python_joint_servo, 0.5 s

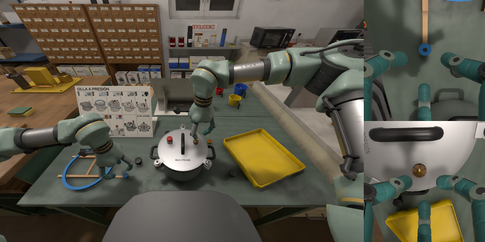R joints 112 23 -107 106 -100 92 -98, 455 -69 195, 0 0 -100, 85 -52 0, 36, tips 0 -26 146, 22 13 147, -22 13 147. L joints 82 61 -87 136 -131 109 70, 347 259 91, 0 0 -100, 87 50 0, 50, tips 0 32 146, 29 -16 146, -29 -17 146. Torso joints 336. Base. Head 0 42. Camera 109 2 576, 74 0 -68, 0 -100 0
right.servo_j([1.963, 0.398, -1.866, 1.849, -1.740, 1.610, -1.710])
right.gripper.move(0.036)
right.move_thumb(0.000, -0.026, 0.146)
right.move_index(0.022, 0.013, 0.147)
right.move_middle(-0.022, 0.013, 0.147)
left.servo_j([1.430, 1.056, -1.522, 2.375, -2.288, 1.904, 1.227])
left.gripper.move(0.050)
left.move_thumb(0.000, 0.032, 0.146)
left.move_index(0.029, -0.016, 0.146)
left.move_middle(-0.029, -0.017, 0.146)
torso.move(0.336)
base.move(0.000, 0.000, 0.000)
head.move(0.000, 0.738)

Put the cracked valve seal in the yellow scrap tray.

right.servo_j([1.965, 0.382, -1.852, 1.867, -1.731, 1.612, -1.695])
right.move_middle(-0.022, 0.014, 0.146)
left.servo_j([1.431, 1.056, -1.521, 2.374, -2.286, 1.906, 1.227])
left.move_thumb(0.000, 0.033, 0.147)
head.move(-0.001, 0.739)
